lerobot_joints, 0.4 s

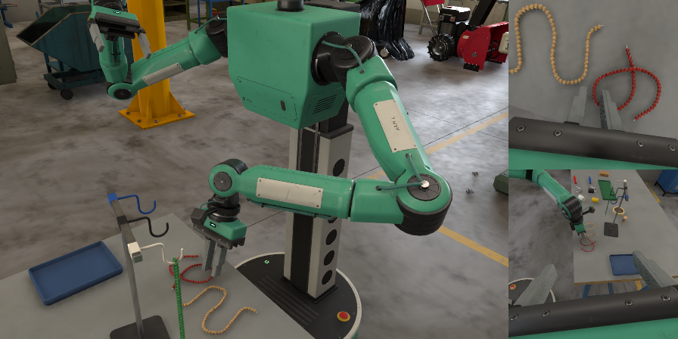R joints 53 42 -13 126 -79 87 -24, 472 -157 1282, 22 82 -53, 96 -8 28, 110. L joints 50 53 -69 118 -132 84 -112, 535 252 892, 30 4 -95, 12 -99 0, 19. Torso joints 695. Camera 967 862 1530, -59 -65 -47, -74 67 1
{"right_j1.pos": 53.1, "right_j2.pos": 42.3, "right_j3.pos": -13.1, "right_j4.pos": 126.0, "right_j5.pos": -79.0, "right_j6.pos": 86.8, "right_j7.pos": -23.9, "right_grip.pos": 100, "left_j1.pos": 50.3, "left_j2.pos": 52.8, "left_j3.pos": -68.6, "left_j4.pos": 118.0, "left_j5.pos": -131.8, "left_j6.pos": 84.0, "left_j7.pos": -111.5, "left_grip.pos": 17, "t1.pos": 694.6}

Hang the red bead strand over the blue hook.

{"right_j1.pos": 53.1, "right_j2.pos": 42.3, "right_j3.pos": -13.2, "right_j4.pos": 126.0, "right_j5.pos": -79.0, "right_j6.pos": 86.8, "right_j7.pos": -23.9, "right_grip.pos": 100, "left_j1.pos": 50.2, "left_j2.pos": 52.7, "left_j3.pos": -68.8, "left_j4.pos": 118.0, "left_j5.pos": -132.3, "left_j6.pos": 84.0, "left_j7.pos": -111.3, "left_grip.pos": 17, "t1.pos": 694.5}
